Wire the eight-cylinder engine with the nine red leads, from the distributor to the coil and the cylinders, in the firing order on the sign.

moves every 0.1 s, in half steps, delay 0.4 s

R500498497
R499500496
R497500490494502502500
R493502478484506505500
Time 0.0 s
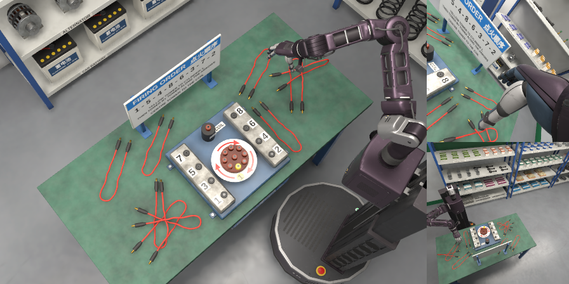C568 R568855470500600500418500557081t513490603i518589604m503590605r489590602l476588586e653812474

R488502461472510509500e497500500
R482504448460516511500e495496497
R478500433449522512500e492496496
R473496420434528513500e489500499
R470488409420536512500e489500499
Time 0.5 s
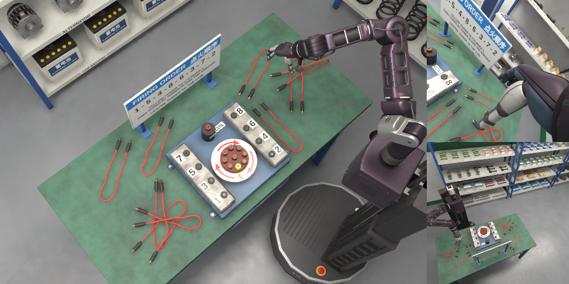C568 R567856466497599490420503560081t513490603i518589604m503590605r489590602l476588586e653813474

R466480405409542510500e486500498
R462468400397550505500e486500498
R459454402388558499500e483502498
R457444409379564491500e482502496
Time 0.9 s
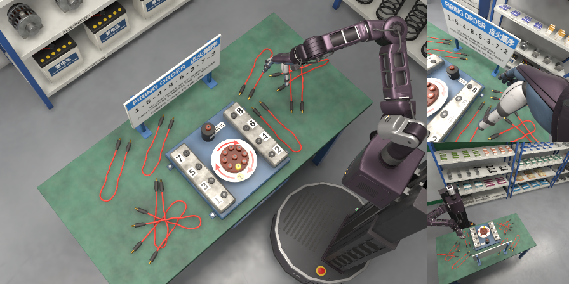C568 R561855451485587454430523568081t513490603i518589604m503590605r489590602l476588586e651812474

R453434420368570481500e482502496
R451430437361572472500e480502498
R448430457354574462500e478502497
R445434475348576452500
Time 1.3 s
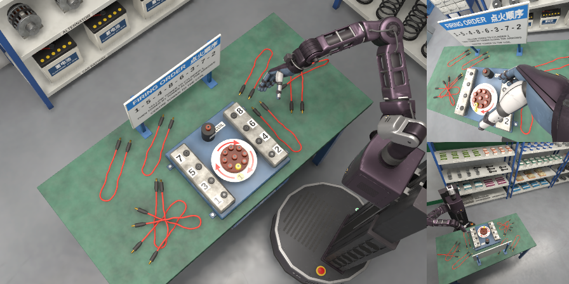C568 R553846432459539417455570555081t513490603i518589604m503590605r489590602l476588586e647812473

R444446493343576443500
R446460509339574438500
R449478522337574435500
R454496529337572432500
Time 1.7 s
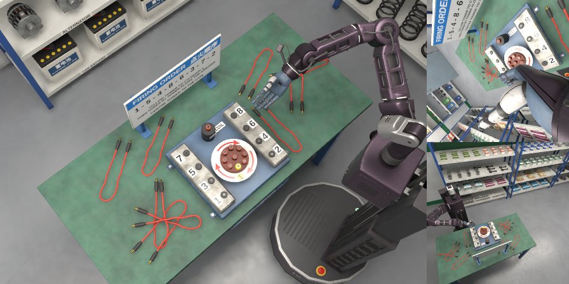C568 R542831424423481440488598484081t513490603i518589604m503590605r489590602l476588586e643811472

R462516530339568431500
R468532528342568431500
R479546524347566435500
R486554518354568437500e479504493
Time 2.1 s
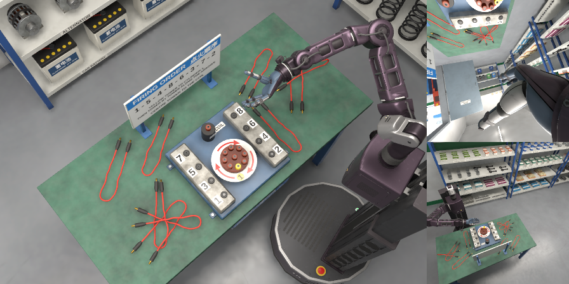C568 R531826430401492506491538408081t513490603i518589604m503590605r489590602l476588586e638812471

R494560512362568441500e481504492
R502560506373568445500e483498491
R508560501385568448500e482502494
R513556495398564451500e483504495
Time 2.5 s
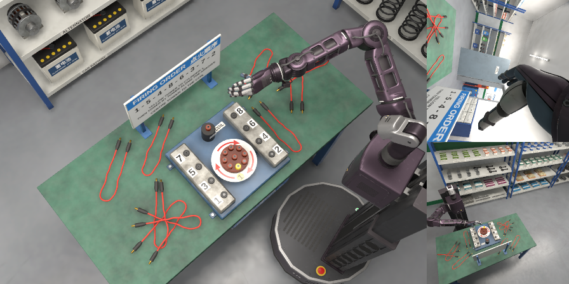C568 R527836436420555525448458426081t513490603i518589604m503590605r489590602l476588586e634813470

R517554492409562455500e485504494
R519550488422556459500e488502494
R519542488436550464500e488500494
R519534488448544470500e491498495
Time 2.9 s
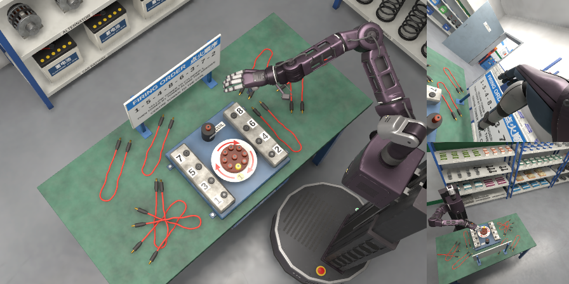C568 R529849436452588496412452498081t513490603i518589604m503590605r489590602l476588586e631813468

R517528489460536475500
R513520490471526482500
R509512493480516488500
R503504495491508495500
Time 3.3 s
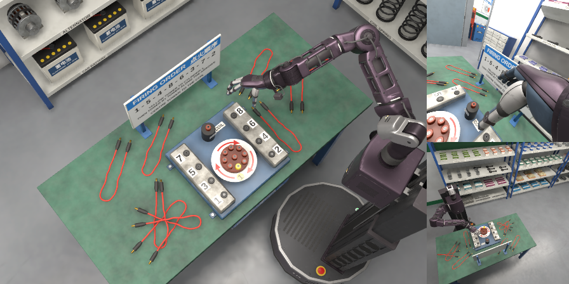C568 R533857433468589468412484545081t513490603i518589604m503590605r489590602l476588586e628814467

hold
hold
hold
hold
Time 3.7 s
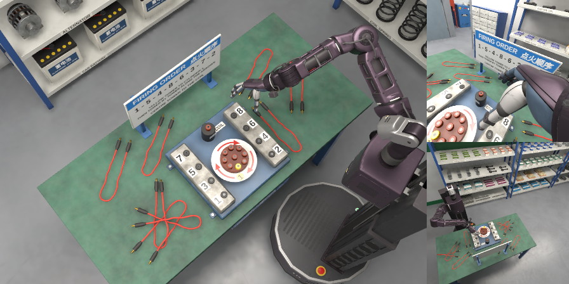C568 R535860432471586459418500557081t513490603i518589604m503590605r489590602l476588586e628814467

hold
R502498496
R501498494
hold
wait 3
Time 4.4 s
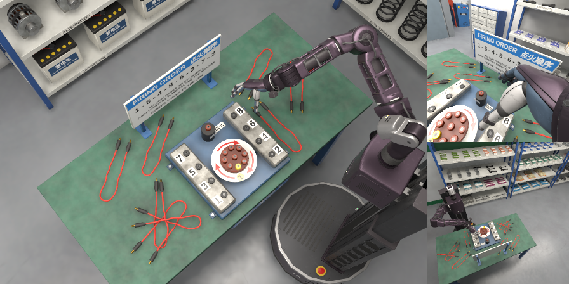C568 R535860432471586459418500557081t513490603i518589604m503590605r489590602l476588586e627814467

Ri499500500m500493500r500498500
Ri497500500m500474495r500479500l501492504
Ri496500500m501455478r501453487l503466504
Ri496500500m502456461r502450465l506447486
Rm501474463r502466454l505456465
Rm501491479r501489468l503478463
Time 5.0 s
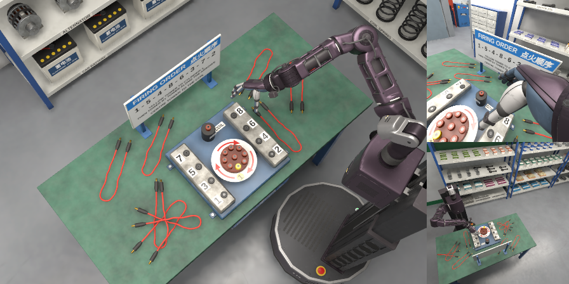C568 R535860432471586459418500557081t513490603i517589604m503580605r489584603l477586587e627814467

Rm501498492r501499486l500497476
Rr500500496l500500493
hold
Rl501500498 B501504500
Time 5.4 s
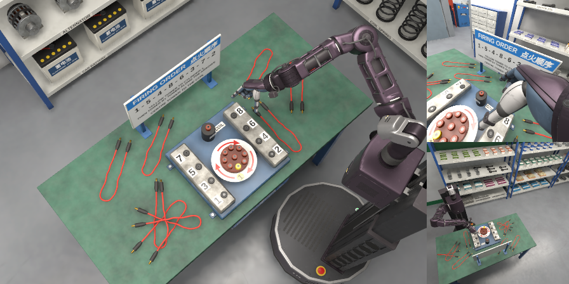C568 R535860432471586459418500557060t513489603i513588604m505537565r491534560l482532560e627814467

Rl501500498 B504511500
B506519500
Rl500500499 B509527501
B511534501
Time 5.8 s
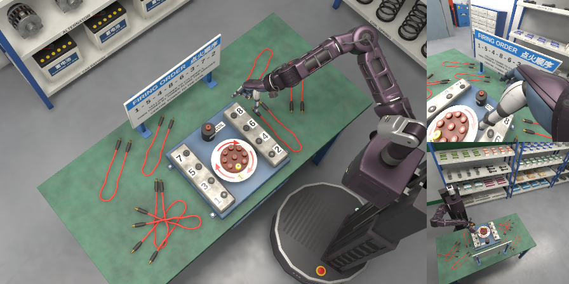C568 R535860432471586459418500557060t513489603i513588604m506536563r492534556l482532552e627814467

B514540501
B515546501
B517552501
B519557501
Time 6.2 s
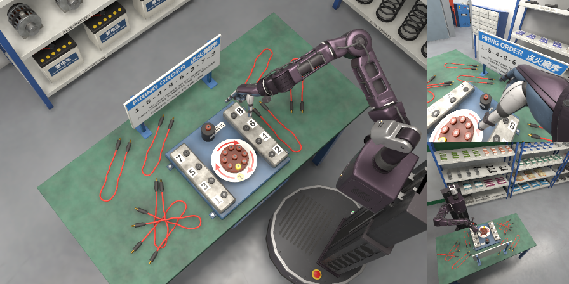C568 R526860425471586459418500557060t513489603i513588604m506536562r492534556l482532550e618814460

B520562501
B521566502
R500500497 B522569502
B523569502
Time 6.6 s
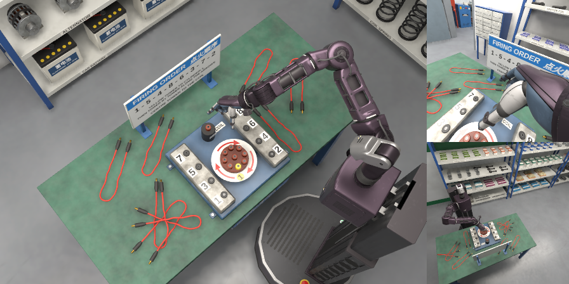C568 R509860412471586459418500557060t513489603i513588604m506536562r492534556l482532550e600814447

B523571501
B524572501
B524572501
B524571502
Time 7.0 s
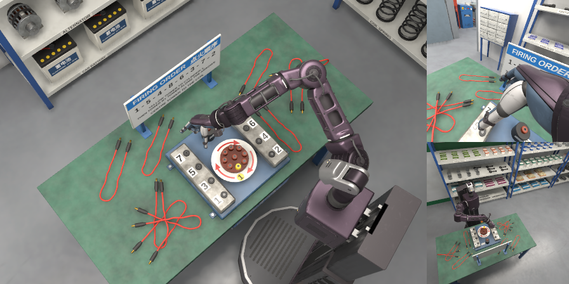C568 R485860393472586459417500556060t513489603i513588604m506536562r492534556l482532550e577814429

B522568502
B521565501
B520562501
B519558501
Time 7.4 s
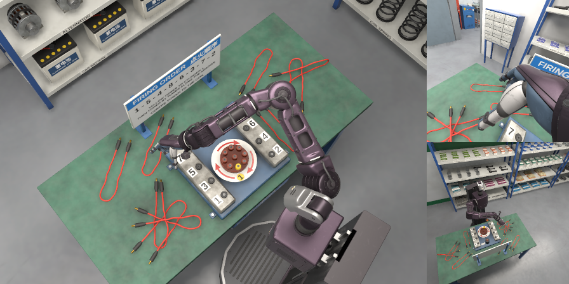C568 R460860374472586458417500556060t513489603i513588604m506536562r492534556l482532550e552814410

B517553501
B516547501
B514541501
B511534501
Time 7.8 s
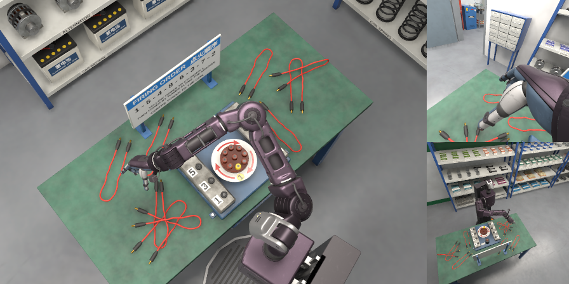C568 R438860357472586458417500556060t513489603i513588604m506536562r492534556l482532550e530814393

B508527501
B506520501
B504513500
hold
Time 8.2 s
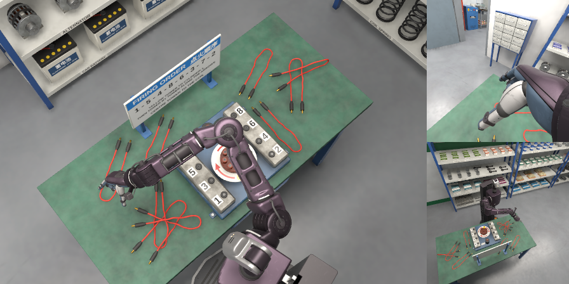C568 R423860345472587458417500556060t513489603i513588604m506536562r492534556l482532550e515814382

hold
hold
hold
hold
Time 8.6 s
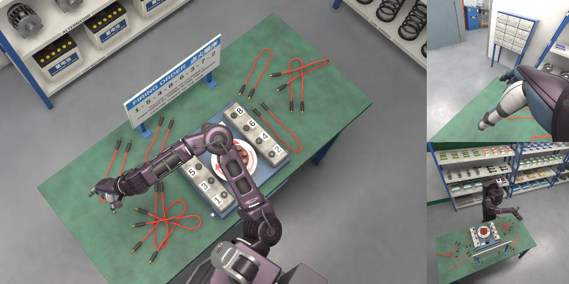C568 R418860341472587458417500556060t513489603i513588604m506536562r492534556l482532550e510814378

hold
E490499
E466495
E433490
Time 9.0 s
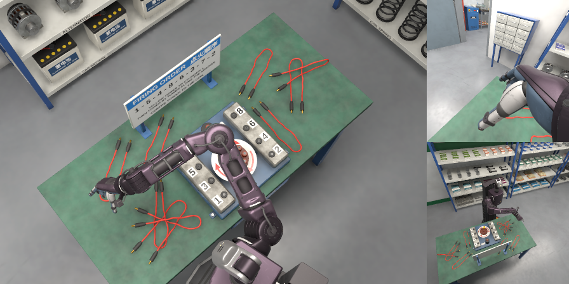C568 R419860342472586458417500555060t513489603i513588604m506536562r492534556l482532550e510814378

E399485
E377483
E370482
E381483
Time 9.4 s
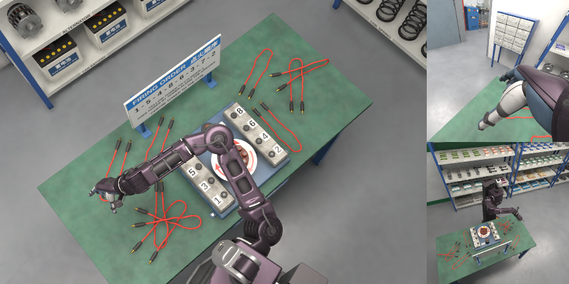C568 R419860341472586458417500555060t513489603i513588604m506536562r492534556l482532550e510814378

E408487
hold
hold
hold
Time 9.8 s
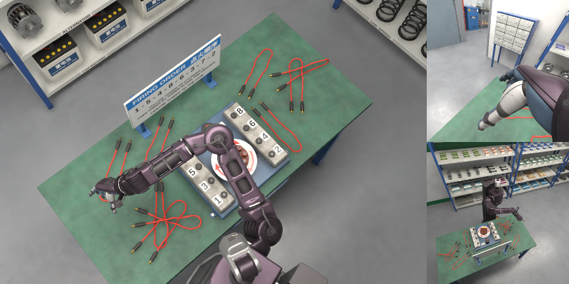C568 R419860341472586458417500556060t513489603i513588604m506536562r492534556l482532550e510814378

hold
hold
hold
hold
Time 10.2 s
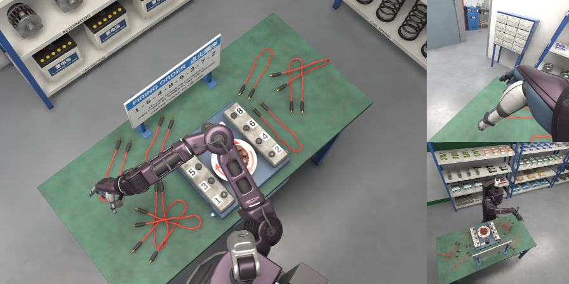C568 R419860341472586458417500555060t513489603i513588604m506536562r492534556l482532550e510814378

R515502522507498495500t500508501i500492501
R530508548514496488500t500512501i500488501
R551514581523492481500t500515501i500488501
R560518600527490475500t500512500i500493499
R569522613531488474500t500512500i500493499e555504525
R571526613532488472500t500513500i500491499e552504520
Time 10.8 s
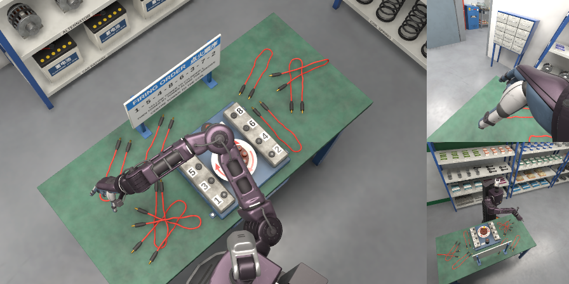C568 R421861346475589461416500554050t513496604i513580606m506536562r492534556l482532550e513814380

R569536611533486474500t500512500i500489500e550508520
R567546609533486474500t500499500i500497500e544520521
R565558607531488476500t501508499i501490499m500500499r500500499l500501499e540524521
R564568603531488478500t500502500i500495500m500501500l500501500e536528519
